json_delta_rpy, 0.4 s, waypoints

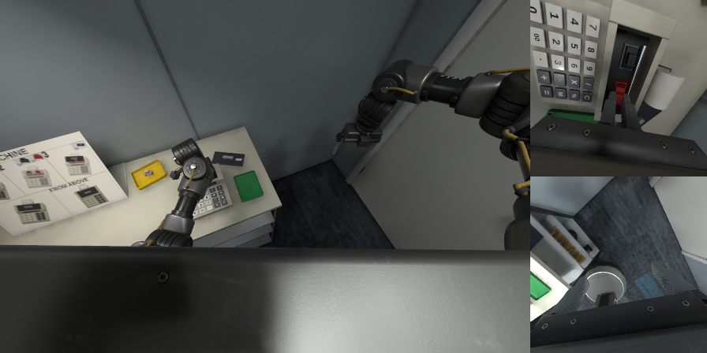R 560 -311 991, 0 0 -100, 0 -100 0, 110. L 515 245 872, 15 -2 -99, 91 39 13, 11. Camera 115 0 1604, 48 1 -88, 1 -100 0

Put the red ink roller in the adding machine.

{"right": {"position": {"x": 0.1, "y": -0.1, "z": -0.2}}, "left": {"position": {"x": 5.6, "y": -0.7, "z": -6.6}, "rotation": {"roll": 1.0, "pitch": 8.8, "yaw": 0.1}, "grip": 0.00}}
